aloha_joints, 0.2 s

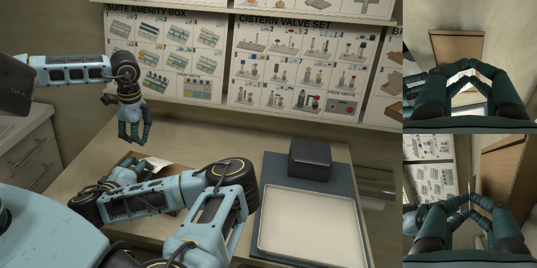R joints 87 9 -109 119 7 -110 -68, 477 21 124, 98 -4 -21, -21 1 -98, 0, tips 19 -6 130, 19 5 130, -19 5 130, -19 -5 130. L joints 113 20 -108 75 -71 83 50, 555 82 155, 10 -1 -100, 99 -2 10, 0, tips 18 5 130, 19 -8 130, -19 -8 130, -19 5 130. Torso joints 656. Base. Camera -126 -350 690, 79 28 -55, 35 -94 2
[1.975, 0.342, -1.886, 1.305, -1.234, 1.444, 0.873, 0.00, 0.018, 0.005, 0.130, 0.019, -0.008, 0.130, -0.019, -0.008, 0.130, -0.019, 0.005, 0.130, 1.515, 0.149, -1.911, 2.069, 0.115, -1.916, -1.188, 0.00, 0.019, -0.006, 0.130, 0.019, 0.005, 0.130, -0.019, 0.005, 0.130, -0.019, -0.005, 0.130, 0.656, 0.000, 0.000, 0.000]

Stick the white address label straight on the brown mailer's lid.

[1.907, 0.191, -1.884, 1.142, -1.241, 1.424, 0.858, 0.00, 0.018, 0.003, 0.130, 0.019, -0.005, 0.129, -0.019, -0.004, 0.129, -0.019, 0.002, 0.129, 1.497, 0.157, -1.923, 2.031, 0.111, -1.868, -1.181, 0.00, 0.019, 0.019, 0.113, 0.019, -0.032, 0.099, -0.019, -0.033, 0.097, -0.019, 0.034, 0.095, 0.656, 0.000, 0.000, 0.000]
